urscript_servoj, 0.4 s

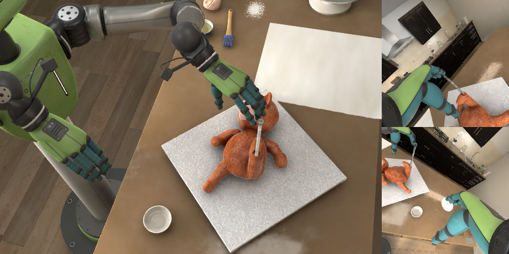R joints 136 43 -92 111 99 -89 64, 443 -127 422, 0 0 -100, 100 8 0, 96, tips 15 -12 123, 21 106 124, 4 106 125, -13 107 122, -28 104 102. L joints 85 42 -54 100 52 -80 40, 648 185 345, 34 -5 -94, -93 14 -34, 96, tips 15 12 123, 20 -103 125, 1 -103 126, -12 -107 122, -28 -104 102. Camera 916 -315 1183, -35 41 -84, 83 55 -8
servoj([2.3821, 0.7530, -1.6041, 1.9409, 1.7323, -1.5560, 1.1229]) # right
rq_move(0) # right
set_thumb([0.015, -0.012, 0.123]) # right
set_index([0.021, 0.106, 0.124]) # right
set_middle([0.004, 0.106, 0.125]) # right
set_ring([-0.013, 0.107, 0.122]) # right
set_little([-0.028, 0.104, 0.102]) # right
servoj([1.4760, 0.7250, -0.9357, 1.7410, 0.9031, -1.4038, 0.6896]) # left
rq_move(0) # left
set_thumb([0.015, 0.012, 0.123]) # left
set_index([0.020, -0.103, 0.125]) # left
set_middle([0.001, -0.103, 0.126]) # left
set_ring([-0.012, -0.107, 0.122]) # left
set_little([-0.028, -0.104, 0.102]) # left

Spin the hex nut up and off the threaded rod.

servoj([2.3805, 0.7554, -1.6048, 1.9399, 1.7313, -1.5548, 1.1201]) # right
servoj([1.4761, 0.7621, -0.9365, 1.7797, 0.9283, -1.4004, 0.6917]) # left
set_index([0.021, -0.106, 0.124]) # left
set_middle([0.004, -0.106, 0.125]) # left
set_ring([-0.013, -0.107, 0.122]) # left
